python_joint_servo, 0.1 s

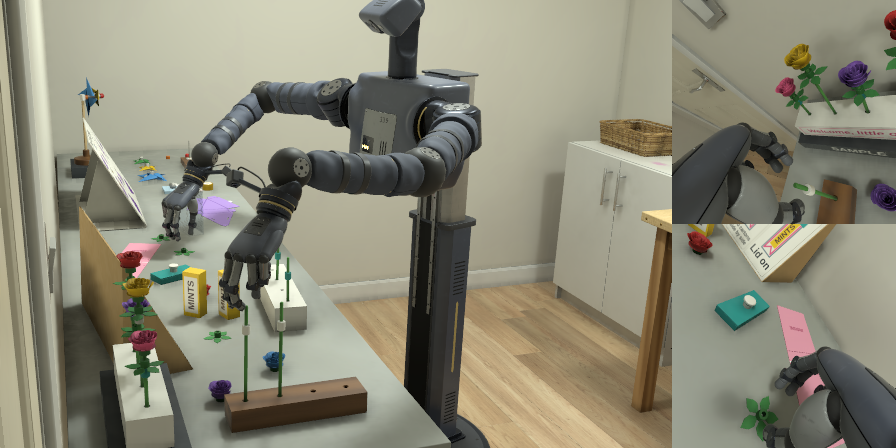R joints 52 85 -78 110 68 -30 15, 464 -393 57, 0 0 -100, 94 33 0, 41, tips 15 19 125, 24 74 126, 6 74 125, -10 40 66, -21 39 59. L joints 82 38 -62 41 53 -66 27, 749 459 227, 0 0 -100, -91 -41 0, 38, tips 15 -20 125, 24 -73 125, 6 -73 125, -10 -40 66, -21 -39 60. Torso joints 706. Base. Camera 1362 1549 732, -56 -77 -29, -81 58 2
right.servo_j([0.904, 1.487, -1.368, 1.920, 1.180, -0.522, 0.254])
right.gripper.move(0.041)
right.move_thumb(0.015, 0.019, 0.125)
right.move_index(0.024, 0.074, 0.126)
right.move_middle(0.006, 0.074, 0.125)
right.move_ring(-0.010, 0.040, 0.066)
right.move_little(-0.021, 0.039, 0.059)
left.servo_j([1.429, 0.656, -1.090, 0.719, 0.917, -1.152, 0.468])
left.gripper.move(0.038)
left.move_thumb(0.015, -0.020, 0.125)
left.move_index(0.024, -0.073, 0.125)
left.move_middle(0.006, -0.073, 0.125)
left.move_ring(-0.010, -0.040, 0.066)
left.move_little(-0.021, -0.039, 0.060)
torso.move(0.706)
base.move(0.000, 0.000, 0.000)

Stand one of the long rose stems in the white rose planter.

right.gripper.move(0.040)
left.servo_j([1.379, 0.654, -1.084, 0.717, 0.907, -1.105, 0.481])
left.gripper.move(0.029)
left.move_thumb(0.015, -0.025, 0.125)
left.move_index(0.024, -0.068, 0.125)
left.move_middle(0.006, -0.068, 0.125)
left.move_ring(-0.010, -0.040, 0.065)
left.move_little(-0.021, -0.039, 0.059)
